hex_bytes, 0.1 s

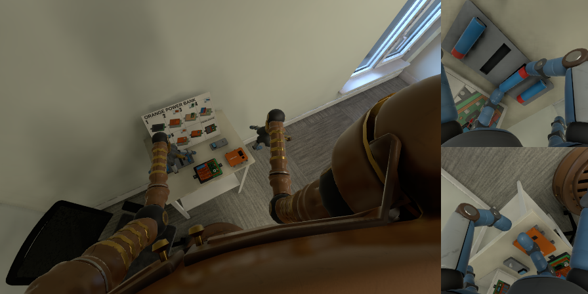R 258 977 544, 0 100 0, -89 0 -45, 22, tips 0 -20 162, 143 0 160, 0 21 162, -146 0 158. L -294 1064 473, 0 100 0, 45 0 -89, 62, tips 0 39 168, 146 0 158, 0 -43 175, -142 0 161. Base. Camera 1086, 0 87 49, 100 0 0

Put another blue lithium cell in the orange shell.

800800800800800800E3A800800800800800800800800800800800800800800800800800800C3D8007F47FC7D280082480082B7EA839800832800800800
